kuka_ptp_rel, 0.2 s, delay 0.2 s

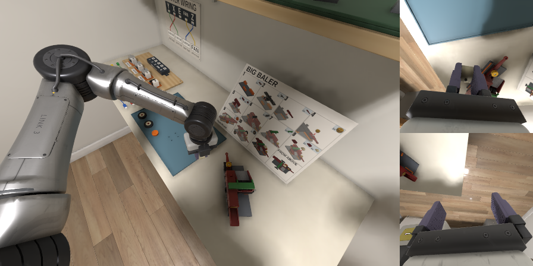R joints 143 72 -114 133 120 -99 60, 317 -317 318, 0 0 -100, 0 -100 0, 94. L joints 107 44 -114 121 95 -74 124, 437 182 126, -1 0 -100, 77 -64 -1, 21. Torso joints 417. Base. Head 34 54. Camera 221 41 597, 49 33 -81, 55 -83 0

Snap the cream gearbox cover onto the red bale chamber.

L: PTP_REL {A1 -1.58, A2 -6.91, A3 1.80, A4 -3.84, A5 0.63, A6 -0.45, A7 -2.66}
L: GRIP(0.3)
